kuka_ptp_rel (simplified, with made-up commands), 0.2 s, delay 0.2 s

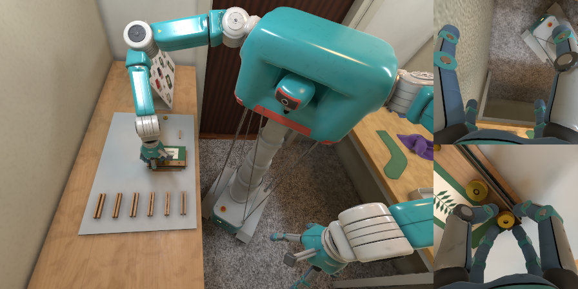R joints 50 67 -81 99 73 -60 97, 402 -373 56, 0 0 -100, 63 -78 1, 29, tips 0 -21 123, 21 0 123, 0 21 123, -22 0 123. L joints 97 46 -94 83 -73 76 -37, 518 179 298, 0 0 -100, 0 -100 0, 126, tips 0 73 123, 73 0 123, 0 -73 123, -73 0 123. Torso joints 606. Base. Camera 714 -18 793, -57 -20 -79, -48 87 13

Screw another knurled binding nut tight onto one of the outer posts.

R: PTP_REL {A1 0.92, A2 0.21, A3 -1.45, A4 -0.02, A5 0.66, A6 1.21, A7 -25.23}
